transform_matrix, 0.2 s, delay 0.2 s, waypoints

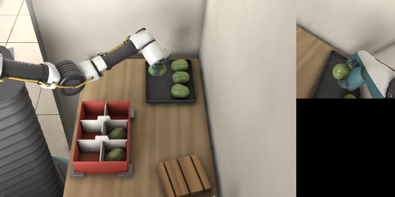R 663 -155 98, 11 5 -99, 63 77 11, 29, tips 15 16 124, 15 76 125, 6 45 63, -10 42 56, -22 42 51. Base. Camera 62 -1088 1140, 34 57 -74, 86 -52 0
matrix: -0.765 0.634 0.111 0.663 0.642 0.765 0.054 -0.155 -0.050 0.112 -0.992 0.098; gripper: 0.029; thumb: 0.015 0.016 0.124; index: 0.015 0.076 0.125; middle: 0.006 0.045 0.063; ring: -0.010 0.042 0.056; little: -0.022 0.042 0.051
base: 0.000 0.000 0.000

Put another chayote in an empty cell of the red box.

matrix: -0.870 0.485 0.088 0.598 0.491 0.868 0.071 -0.186 -0.042 0.105 -0.994 0.148; gripper: 0.015; thumb: 0.015 0.030 0.122; index: 0.016 0.063 0.123; middle: 0.006 0.044 0.063
